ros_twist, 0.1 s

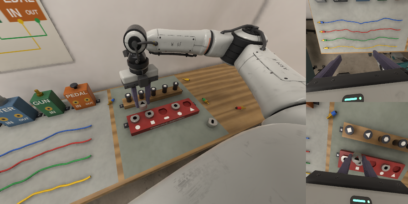R 457 -150 85, 0 0 -100, -4 -100 0, 41. L 366 472 282, 0 0 -100, 0 -100 0, 128. Base. Head -28 46. Camera 141 -38 437, 61 -32 -72, -47 -88 0

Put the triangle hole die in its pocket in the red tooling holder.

right_twist: {linear: {x: 0.000, y: 0.000, z: 0.000}, angular: {x: 0.00, y: 0.00, z: 0.00}}
right_gripper: {position: 0.028}
left_twist: {linear: {x: 0.000, y: 0.000, z: 0.000}, angular: {x: 0.00, y: 0.00, z: 0.00}}
left_gripper: {position: 0.128}
cmd_vel: {linear: {x: 0.000, y: 0.000}, angular: {z: -0.18}}
head: {pan: 0.00, tilt: 0.00}
